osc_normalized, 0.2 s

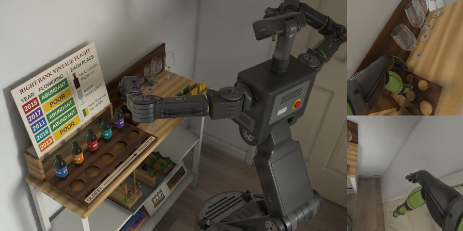R 365 -331 331, 0 0 -100, 96 -27 0, 96, tips 15 -12 123, 21 106 124, 4 106 125, -13 107 122, -28 104 102. L 552 357 65, 2 -1 -100, -95 32 -2, 42, tips 15 -18 125, 24 -75 125, 6 -75 126, -10 -40 66, -21 -39 60. Base. Camera -748 1101 1256, 60 -47 -65, -59 -81 4

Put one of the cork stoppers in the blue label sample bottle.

[0.000, 0.000, 0.000, 0.000, 0.000, 0.000, -1.00, 0.000, 0.000, 0.000, 0.000, 0.000, 0.000, 0.000, 0.000, 0.000, 0.000, 0.000, 0.000, 0.000, 0.000, 0.000, 0.018, -0.004, -0.046, 0.000, 0.000, 0.000, 0.12, 0.000, 0.000, 0.000, 0.000, 0.000, 0.000, 0.000, 0.000, 0.000, 0.000, 0.000, 0.000, 0.000, 0.000, 0.000, 0.000, 0.000, 0.000]
